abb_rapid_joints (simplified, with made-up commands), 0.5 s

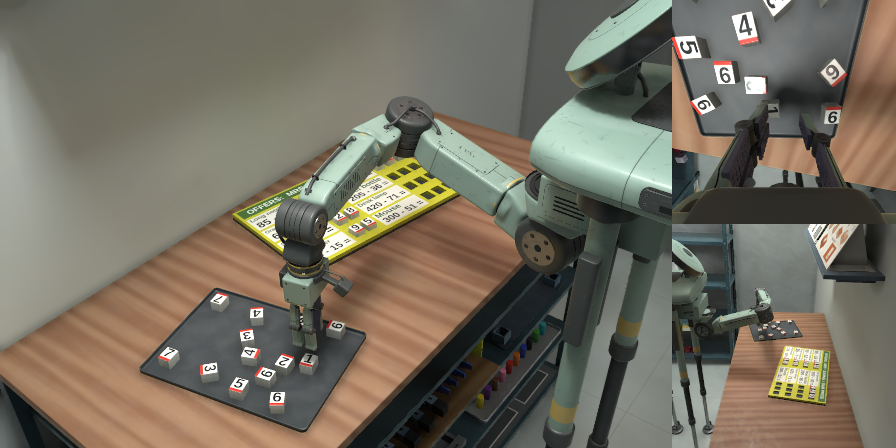R joints 8 107 -87 111 107 -87 87, 520 346 81, 0 -1 -100, 28 -96 1, 40. Torso joints 612. Base. Camera -209 1060 1025, 55 -61 -57, -75 -65 -4
MoveAbsJ [7.6,106.9,-86.9,111.1,107.0,-87.0,87.1], v10, fine, tool0;
g_MoveTo 39.7;
Set_torso [612.3];
Set_base [0.0,0.0,0.0];

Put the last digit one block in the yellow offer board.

MoveAbsJ [3.9,104.8,-89.4,110.1,104.1,-85.3,85.8], v80, fine, tool0;
Set_base [-0.2,-0.1,0.0];
